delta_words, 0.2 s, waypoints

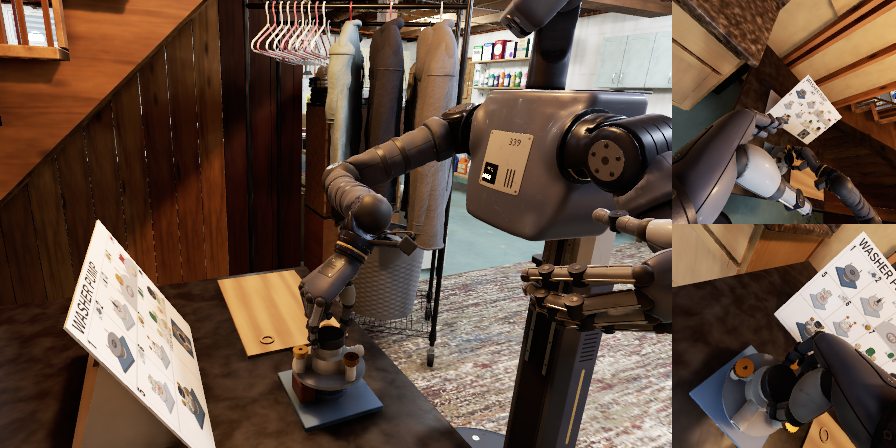R 1 395 645, 1 100 0, -75 0 -66, 31, tips 13 14 124, 15 75 126, 6 44 64, -10 41 57, -22 40 52. L 235 137 398, -50 11 86, 76 -41 50, 96, tips 15 12 123, 21 -106 124, 4 -106 125, -13 -107 122, -28 -104 102. Base. Camera 1281, 1 29 96, 100 -3 0

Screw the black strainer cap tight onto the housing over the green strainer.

R right 2 cw 27 close 14t504514499i501484497m500501498r500500500l500500500 L right 1t500500500 B500500500
